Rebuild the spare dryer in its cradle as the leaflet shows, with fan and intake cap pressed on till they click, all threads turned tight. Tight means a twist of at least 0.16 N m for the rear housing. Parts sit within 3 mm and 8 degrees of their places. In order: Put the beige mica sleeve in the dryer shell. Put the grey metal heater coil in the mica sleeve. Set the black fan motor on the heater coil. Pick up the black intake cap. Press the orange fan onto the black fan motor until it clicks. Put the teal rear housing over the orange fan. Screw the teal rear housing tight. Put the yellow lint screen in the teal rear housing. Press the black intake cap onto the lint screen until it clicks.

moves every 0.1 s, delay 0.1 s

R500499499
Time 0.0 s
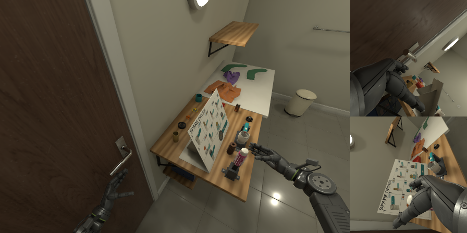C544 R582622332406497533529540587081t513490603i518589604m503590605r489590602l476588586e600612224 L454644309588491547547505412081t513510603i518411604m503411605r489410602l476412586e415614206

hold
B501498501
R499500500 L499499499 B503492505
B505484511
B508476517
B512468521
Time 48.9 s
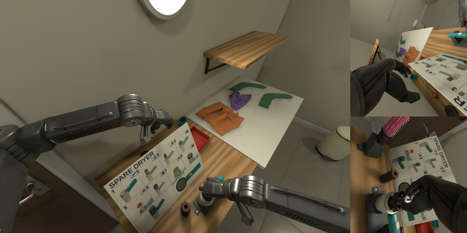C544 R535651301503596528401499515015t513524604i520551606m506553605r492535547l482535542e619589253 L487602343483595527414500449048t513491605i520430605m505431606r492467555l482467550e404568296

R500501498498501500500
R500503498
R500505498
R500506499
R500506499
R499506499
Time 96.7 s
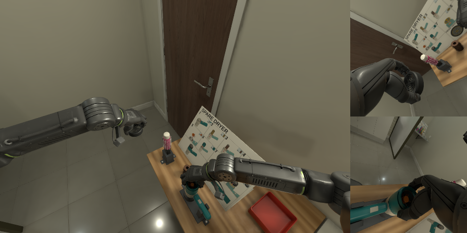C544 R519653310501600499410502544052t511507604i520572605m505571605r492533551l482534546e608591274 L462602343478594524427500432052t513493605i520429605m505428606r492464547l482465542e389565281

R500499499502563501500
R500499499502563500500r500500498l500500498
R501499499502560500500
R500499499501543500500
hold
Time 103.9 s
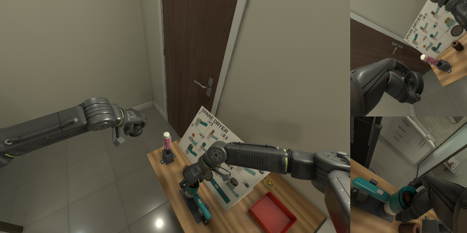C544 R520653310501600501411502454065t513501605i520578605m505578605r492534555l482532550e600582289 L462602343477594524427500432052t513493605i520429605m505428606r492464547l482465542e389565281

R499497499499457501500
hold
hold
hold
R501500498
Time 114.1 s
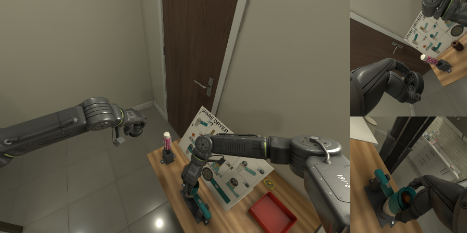C544 R519653310500600500442500418065t513500605i520578605m505578605r492534555l482533550e589578298 L462602343478594524427500432052t513493605i520429605m505429606r492464547l482465542e389565281

hold
R500500500500501500500t500504500i500496500m500496500 Lt500480498m500510498
R500500499500502500500t500505500i500495500m500495500
R500500499500503500500
R501499499500504500500t499505500i500495500m500495500e501498500
R501499499500506500500t499505500i500495500m500495500e503497499
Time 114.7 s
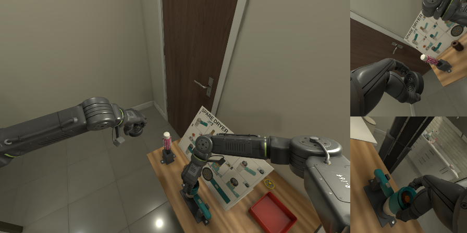C544 R519653310500600500440500420056t513504605i520573605m505573605r492534555l482533550e590578298 L462602343478594524427500432052t513493605i520429606m505429605r492464547l482465542e389565281

R501499499500512500500t500501500i501500500m501500500
R500500499501528500500t501507500i500498500m500498499
R501500499501545500500t502515500i499495500m500494499r500500497l501500498e530496482
R501500498501558500500t502520499i499491500m500491499
R502500498501563500500
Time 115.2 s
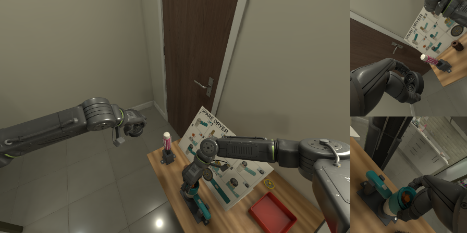C544 R520654310501600500415501448053t512506605i520572605m505572605r492534554l482533549e598577293 L462602343478594524427500432052t513493605i520429606m505429605r492464547l482465542e389565281

R500499497500563501500t502519498i499490500m500490499r500500498l500500498e528503474
R499499497500561502500r500500498
R499500497500561502500t503518498i499489499r500500498l500500498
R499500498501562501500i499490499r500500498l501500498
R500499500502558501500
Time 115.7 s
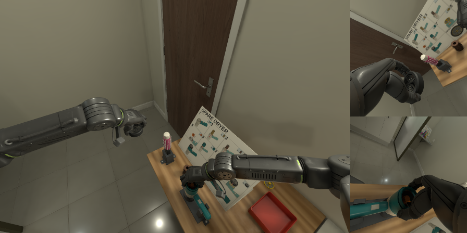C544 R519654309502600498407502537052t511507605i520572605m505572605r492534551l482533546e607585279 L462602343478594524427500432052t513493605i520429606m505429605r492464547l482465542e389565281

R501499500502550501500t504518498r500500498l500501498
R501499500502544501500
R500499500502541500500e484528489
R500499500501540499500t506519498r500501499l500501499
R499499499501538499500
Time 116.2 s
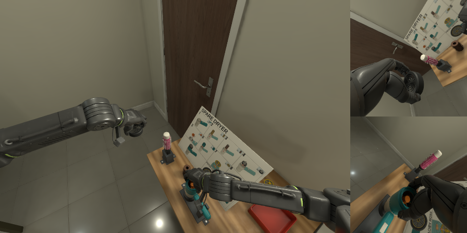C544 R520654310500600499448501586052t510507604i520571605m506572605r492534549l482534544e604598271 L462602343478594524427500432052t513493605i520429606m505429605r492464547l482465542e389565281

R500499499501528499500t510519498m499489498l500501499
Rr499501499 Lt499480498
hold
Rt512519498m498488498
R501499498500502500500
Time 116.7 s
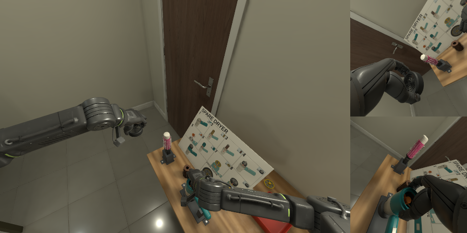C544 R520654310500600500481500598052t509507604i521570605m506573605r491535547l482535543e598605269 L462602343478594524427500432052t511493605i520429606m505428605r492464547l482465542e389565281

Rt513519498r500501499
Rt511515499i498493500m498490499
R500499499500501500500t504506500i499497500m500496500r500501500 Lt502480498
R500499499500500500500t499500500i500501500m501500500r500499500
R500499499500499500500t499499500i500501500m501501500e501497504
R501498499500499500500t500498500i500502500m500502500
Rt500498500i500502500m500502500
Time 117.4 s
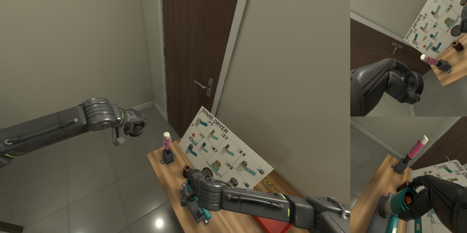C544 R519653310500600500480500598055t509506604i521572605m507575606r491535547l482535543e599604270 L462602343478594524427500432052t512493605i520429606m505428605r492464547l482465542e389565281

R501498499t500495500i500506500m499505500r500500501l500500501
Rt502494500i499507500r500499503l500498502
Rt503495500i499505500l501497503
Rr500499506l500499503
R500498499t502502500i499498500m500499500r500500506l501499505
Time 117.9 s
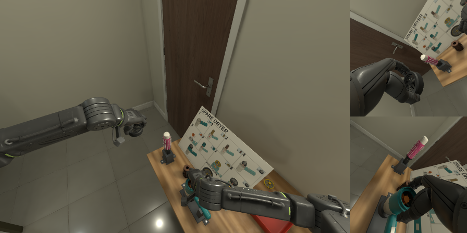C544 R520653310500600499480501598068t511500604i520579605m506580606r492534550l482533545e599604270 L462602343478594524427500432052t512493605i520429606m505428605r492464547l482465542e389565281

R500491499t501508500i500492500m500493500r500500505
R499482499t501512500i500488500m500489500e502492510 Lt503480498
R500474501501499500500t500512500i500489500m500489500l500500501e506467534
R508467509t500499500i500492500m500488499e512451540
R518461519500498500500t500501500i500499500m500499499e519448530
